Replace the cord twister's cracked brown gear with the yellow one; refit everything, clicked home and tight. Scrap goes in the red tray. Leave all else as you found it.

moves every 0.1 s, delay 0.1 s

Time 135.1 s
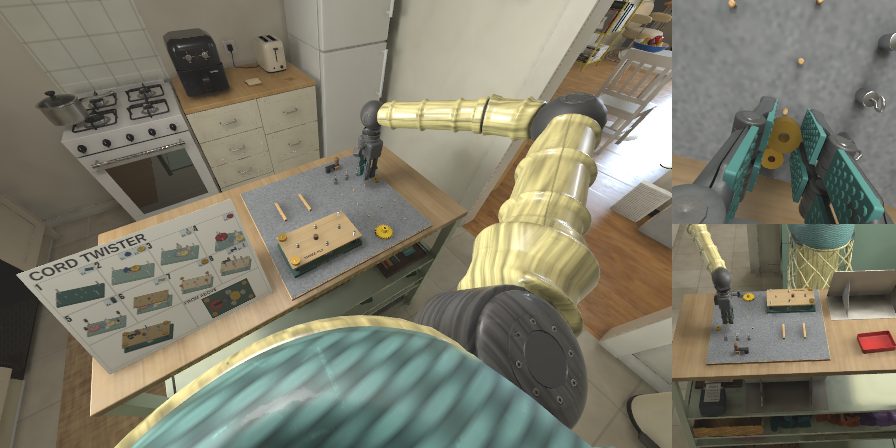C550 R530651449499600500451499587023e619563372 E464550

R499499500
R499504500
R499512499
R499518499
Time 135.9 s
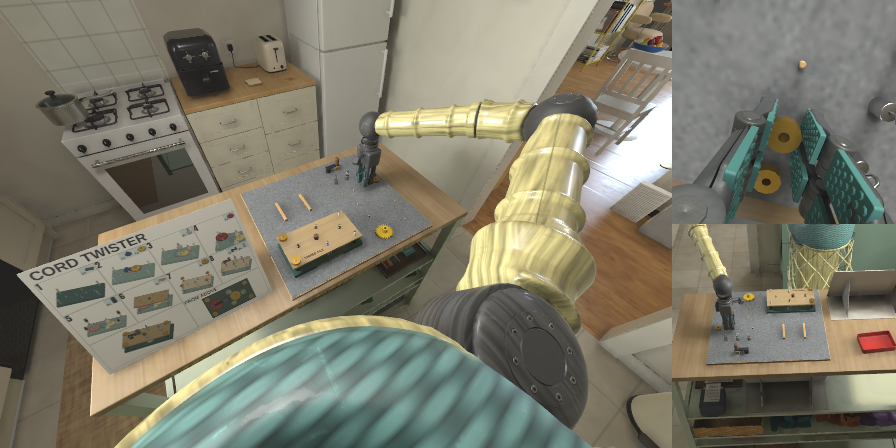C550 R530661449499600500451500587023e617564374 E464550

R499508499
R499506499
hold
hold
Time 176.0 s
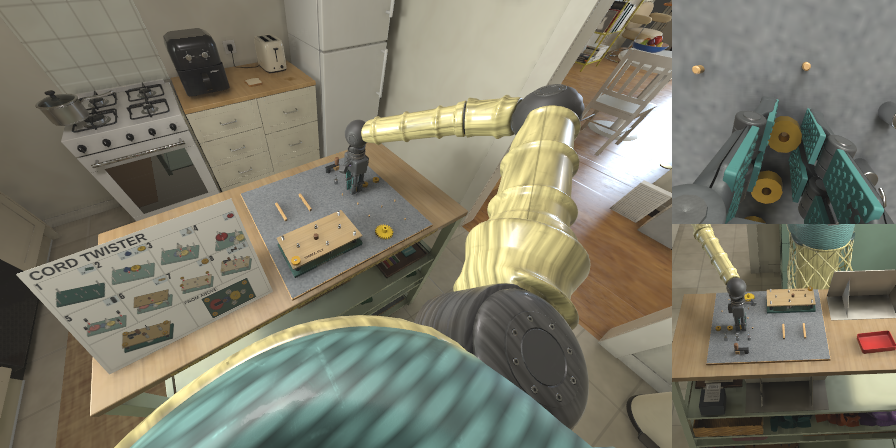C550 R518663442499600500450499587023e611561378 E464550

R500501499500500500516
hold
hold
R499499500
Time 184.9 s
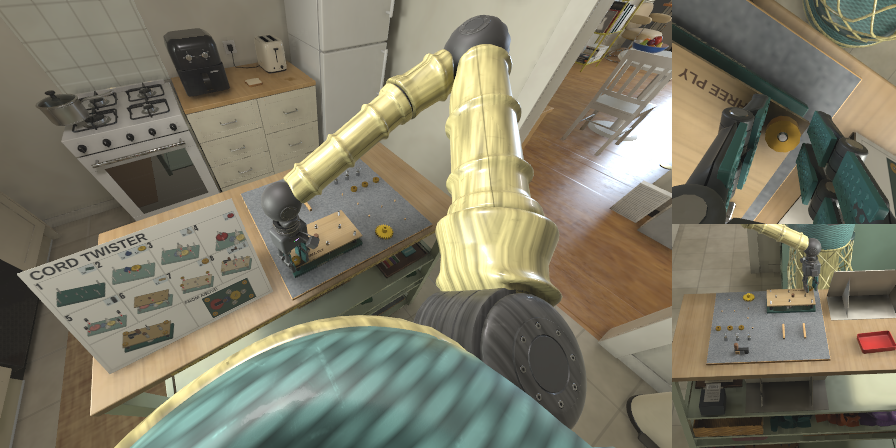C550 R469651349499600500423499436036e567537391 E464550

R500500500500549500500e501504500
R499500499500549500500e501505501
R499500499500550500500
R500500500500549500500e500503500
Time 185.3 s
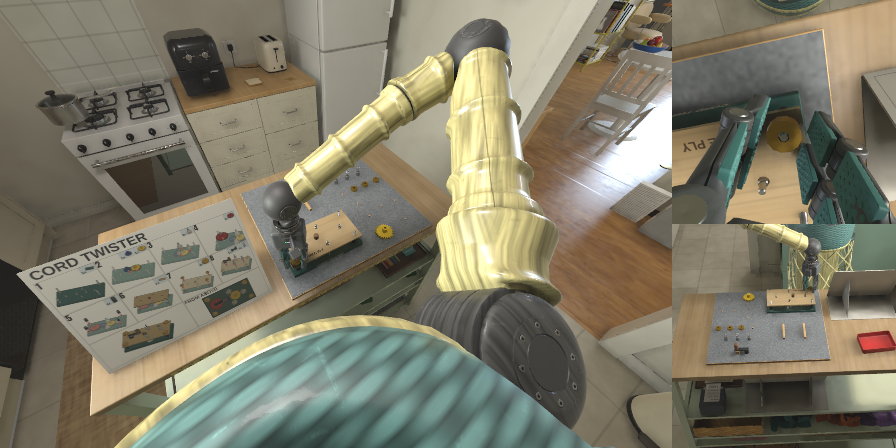C550 R469651349499600500400499507036e568538392 E464550

R500500499500549500500e503505501
R500499499500550500500
R500499500500550500500e502503500
R499500500500549500500
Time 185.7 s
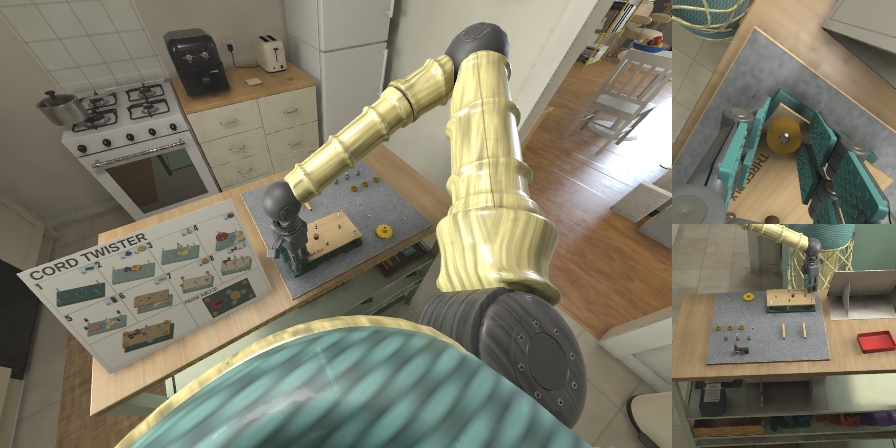C550 R469651349499600500432500574036e568539392 E464550

R500500500500549500500e503505501
R500500500500550500500
R500500499500550500500e502504501
R499500499500549500500
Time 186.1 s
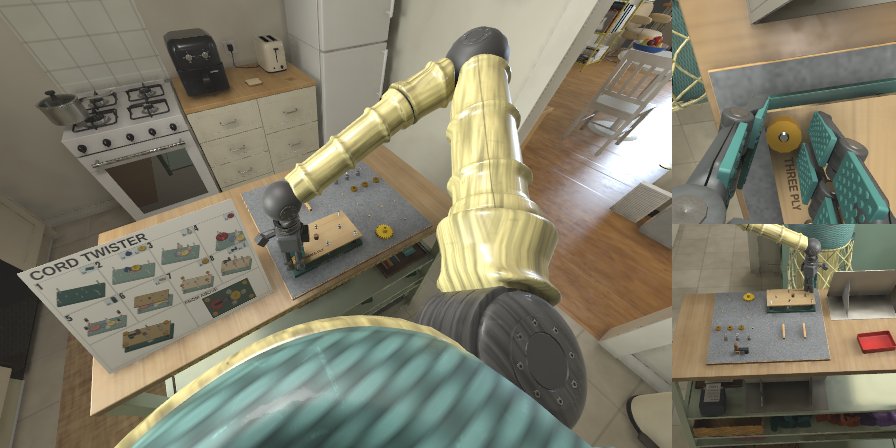C550 R469651349499600500502500600036e570541392 E464550

R500500500500549500500e502504500
R500500500500549500500
R500500499500550500500e502505501
R499499500500550500500
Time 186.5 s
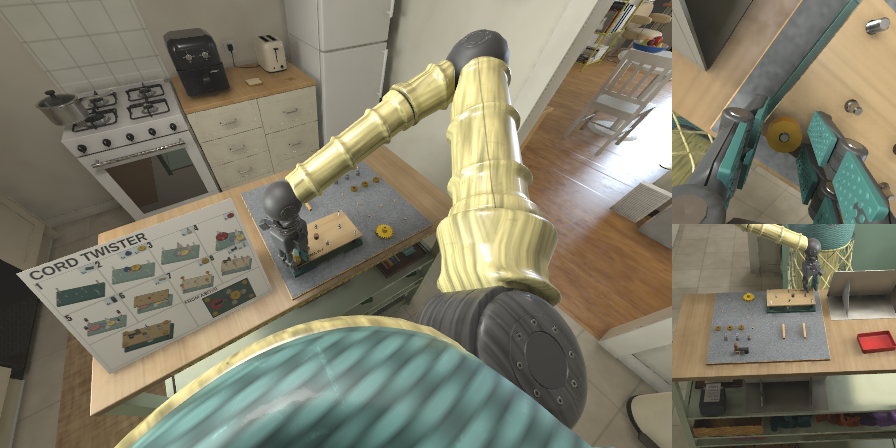C550 R469651349499600500570501572036e570542392 E464550

R499500500500549500500e502504501
R500500499500549500500
R500500499500550500500e503505501
R500500500500550500500
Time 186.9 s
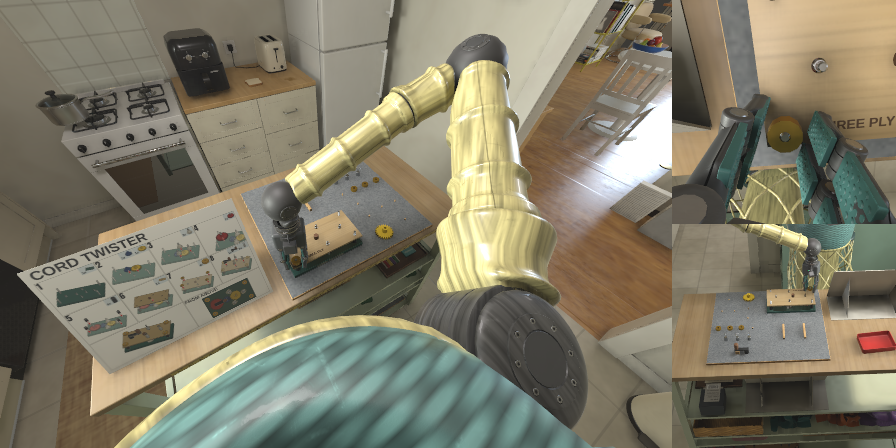C550 R469651349499600500600501504036e571544392 E464550

R500500500500543500500e501504500
R499499500500524500500
R499500499500507500500
hold
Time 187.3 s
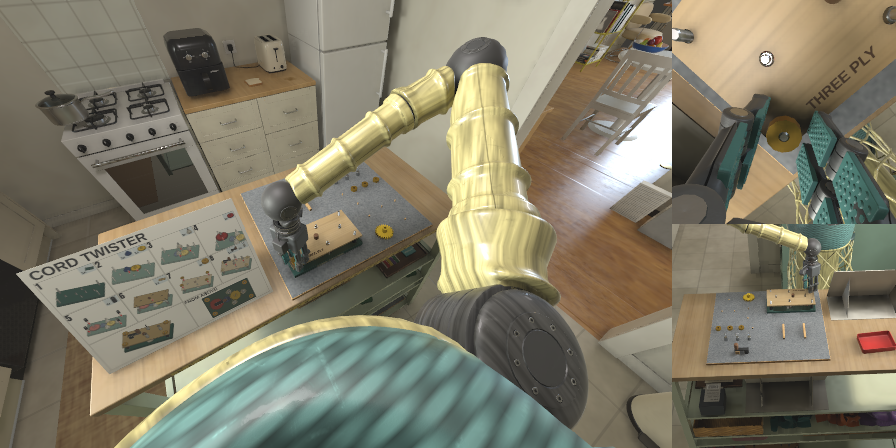C550 R469650349499600500585501448036e571545393 E464550

R500500500
R500499500
R500499500500500500464
hold
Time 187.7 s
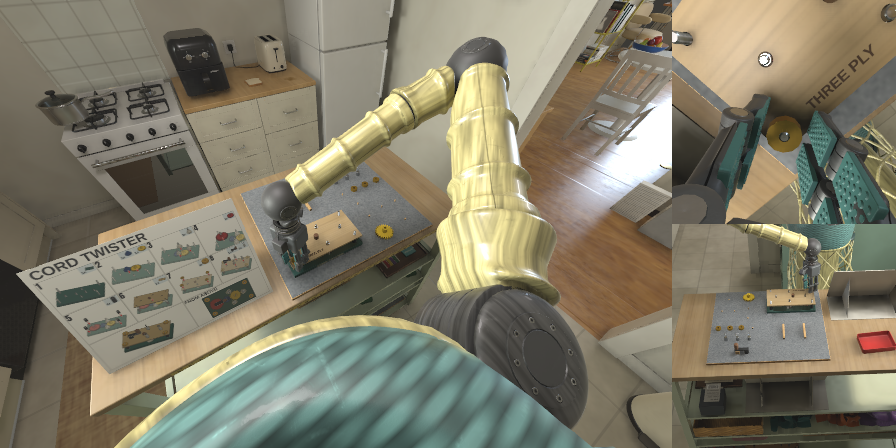C550 R469650349499600500585501447036e571545393 E464550

hold
hold
R499500499500499500500
R499500499500485500500
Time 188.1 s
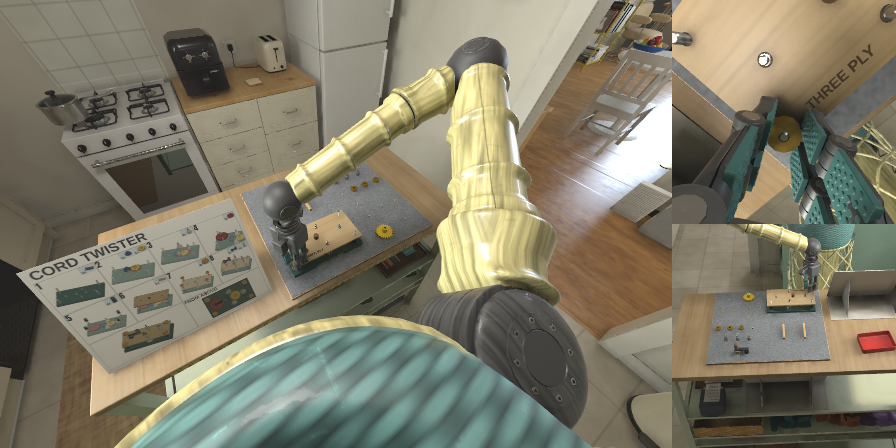C550 R469650349499600500585501447023e571545393 E464550

R500500499500465500500e500498500
R500500500500453500500
R500500499500451500500e501498500
R500500499500451500500
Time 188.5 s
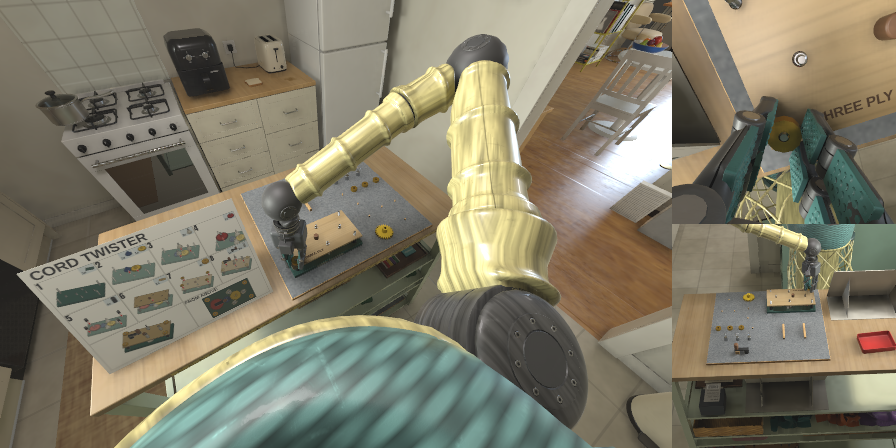C550 R469651349499600500600501499023e571544393 E464550

R499500499500450500500e499497500
R499500499500450500500
R499500499500450500500e499498500
R500500499500451500500
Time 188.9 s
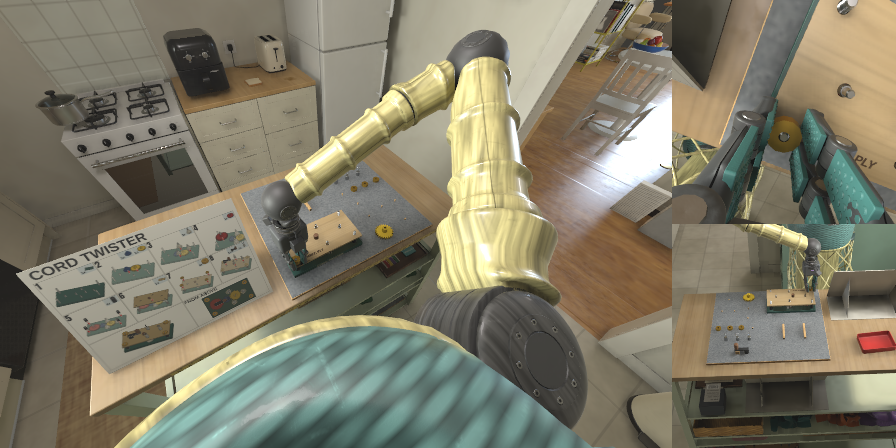C550 R469650349499600500574501568023e570542392 E464550

R500500499500451500500e499497500
R500500499500450500500
R499500499500450500500e498498500
R499500499500451500500
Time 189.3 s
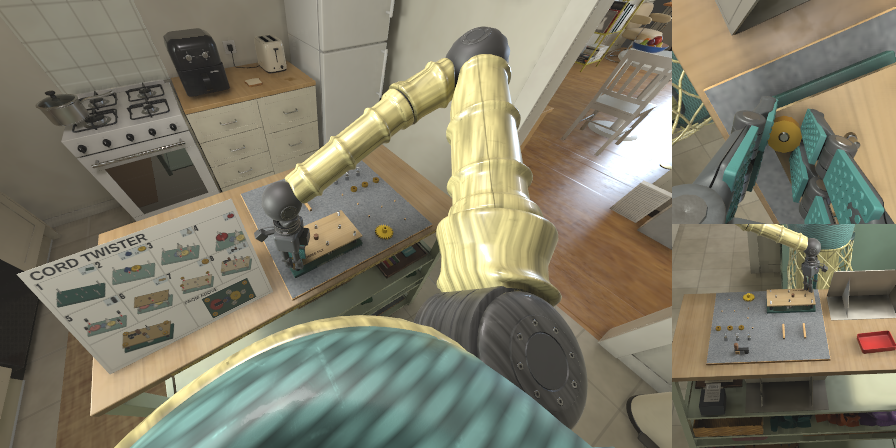C550 R469651349499600500506500600023e570541392 E464550

R500500499500451500500e498498499
R500500499500450500500e498499499
R500500499500450500500e500499500
R500500499500451500500
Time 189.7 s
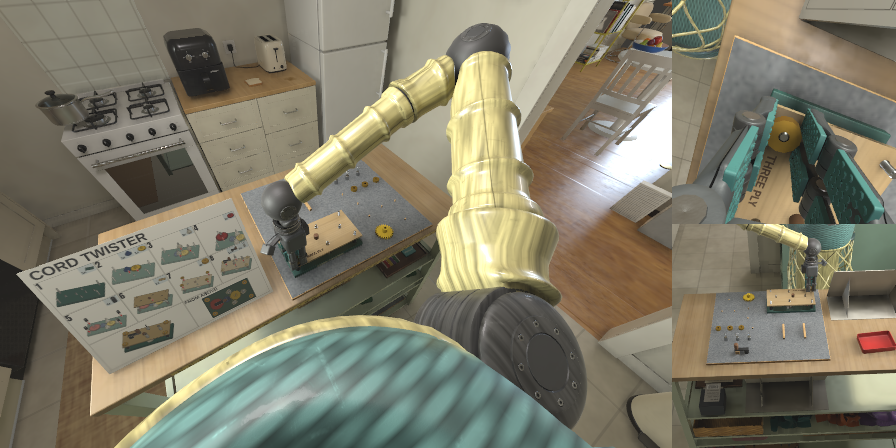C550 R469650349499600500436499577023e569540392 E464550

R500500499500451500500e497497499
R499500499500450500500e499499500
R499500499500450500500
R499500499500451500500e498497500
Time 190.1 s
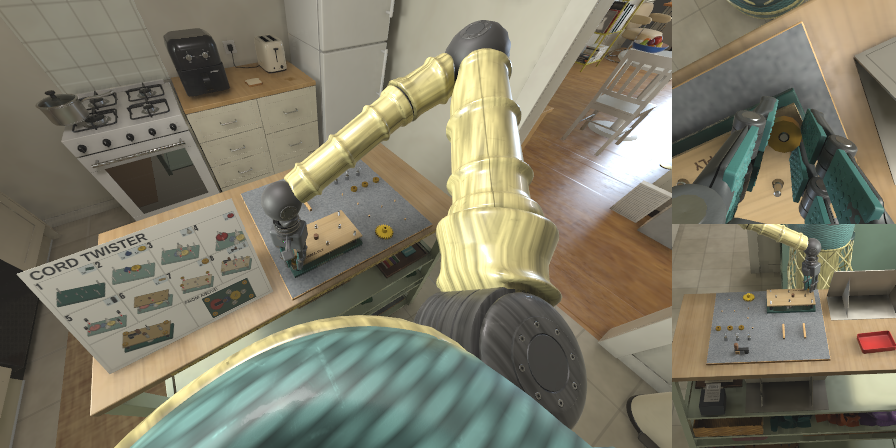C550 R469650349499600500401499512023e568539392 E464550

R500500499500451500500e499499499
R500500499500451500500e498499499
R500500499500450500500e498498499
R499500499500450500500e498498500
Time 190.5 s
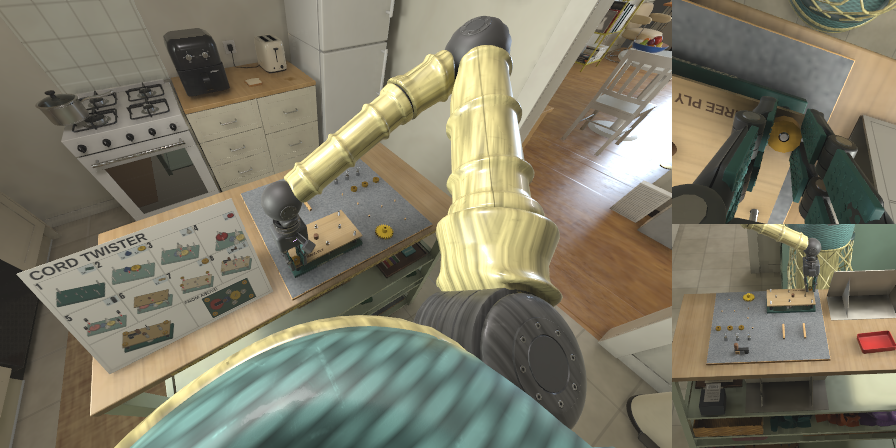C550 R469650349499600500419499441023e568537391 E464550

R499500499500450500500
R499500499500451500500e499497500
R499500499500456500500
R500500499500473500500
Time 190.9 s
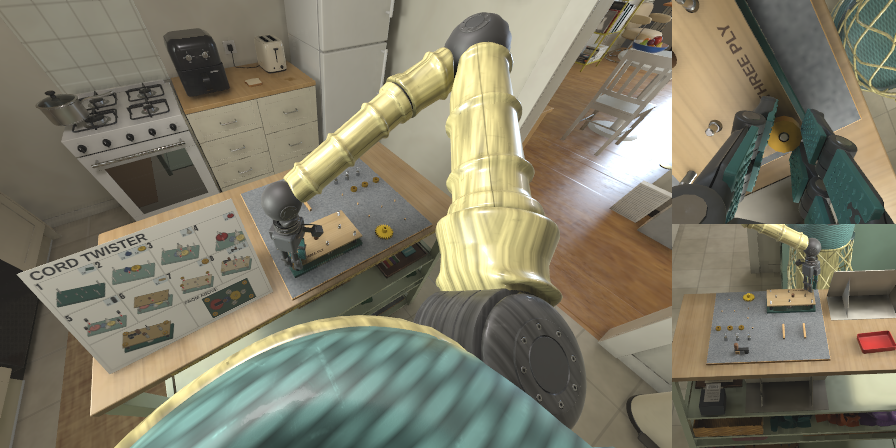C550 R469650349499600500481500402023e567536391 E464550

R499500499500491500513e500502500
hold
hold
hold
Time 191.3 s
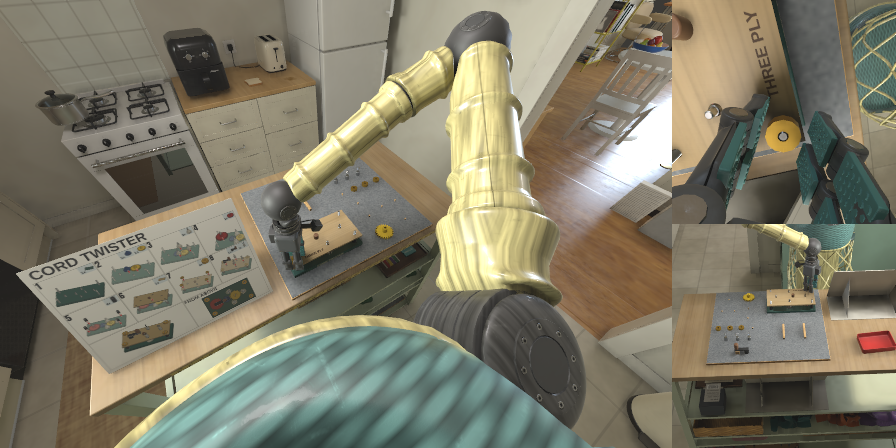C550 R469650349499600500497500400036e567535391 E464550

R500500500500505500500
R500500500500523500500
R500499500500541500500e500502500
R500499500500549500500e502505501
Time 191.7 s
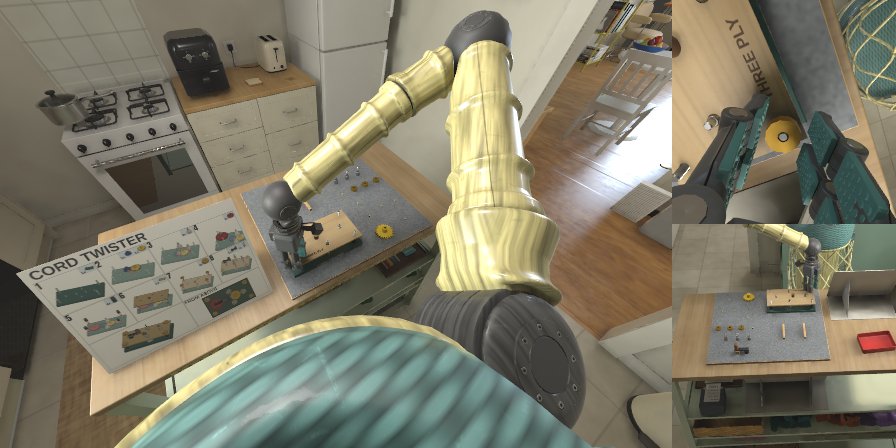C550 R469650349499600500473500404036e567535391 E464550

R500500500500550500500e502505501
R500500500500550500500
R500500499500549500500e501503500
R500500499500549500500e500505500
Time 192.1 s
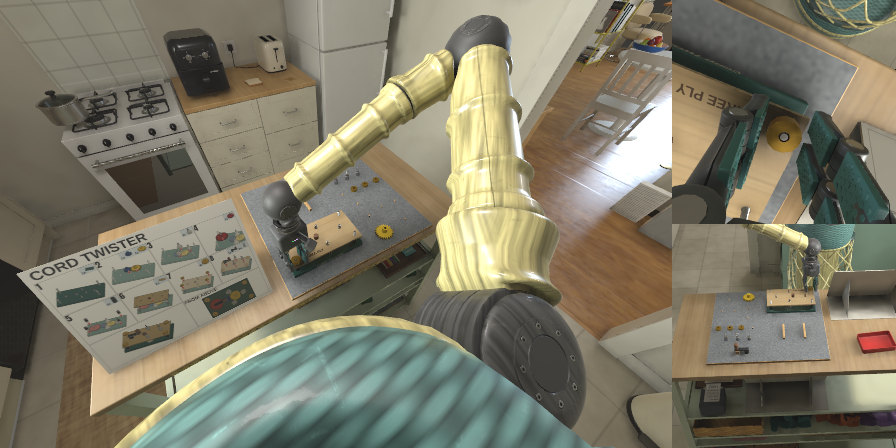C550 R469650349499600500414499449036e568537391 E464550

R500500500500550500500e500504500
R499500500500550500500e501503501
R499500499500549500500e501504501
R500500499500549500500
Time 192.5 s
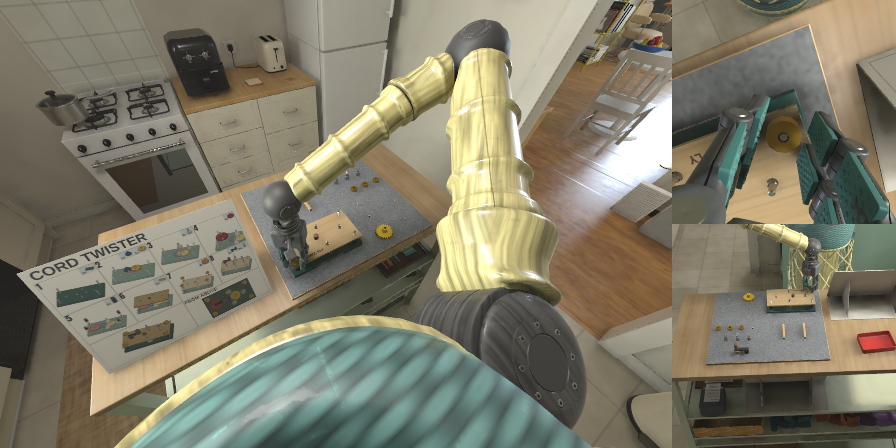C550 R469650349499600500402499522036e568538392 E464550

R500499500500550500500e502503500
R500499500500549500500
R500500500500549500500e501504500
R500500500500549500500e501505500
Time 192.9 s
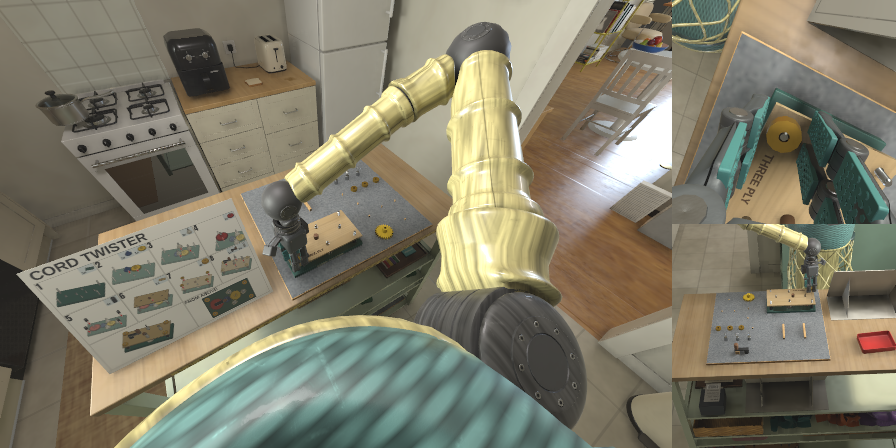C550 R469650349499600500444500583036e569539392 E464550

R500500499500550500500e502505501
R500500499500550500500
R500500500500549500500e500503500
R499500500500549500500e502505501
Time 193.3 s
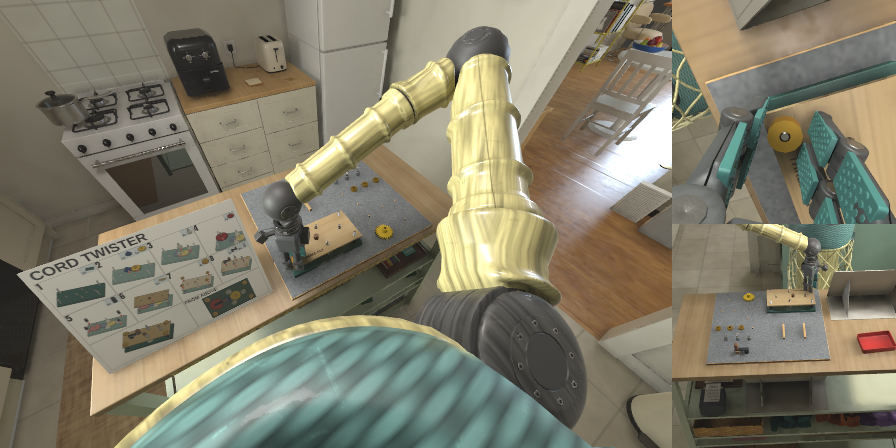C550 R469650349499600500516500599036e570541392 E464550

R499500500500550500500
R500500500500550500500e501503500
R500499499500549500500
R500499499500549500500e503505501
